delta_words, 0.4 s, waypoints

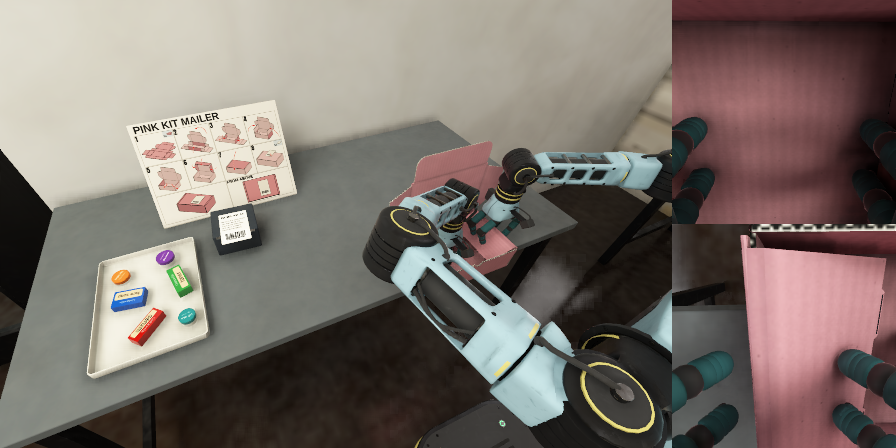R 418 648 612, 0 100 0, -92 0 -38, 57, tips 18 -35 119, 19 38 119, -19 38 119, -19 -36 119. L 271 685 554, 0 100 0, -92 0 -38, 93, tips 19 54 131, 19 -55 131, -19 -55 131, -19 54 131. Base. Camera 701, 0 70 71, 100 0 0

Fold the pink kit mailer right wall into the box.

R left 3 down 16 tipaway 0 close 13t500509492i500497498m500497498r500509491 L left 1 down 12 tipaway 0 close 15t500498501i500505501m500499501r500498501 B500500500
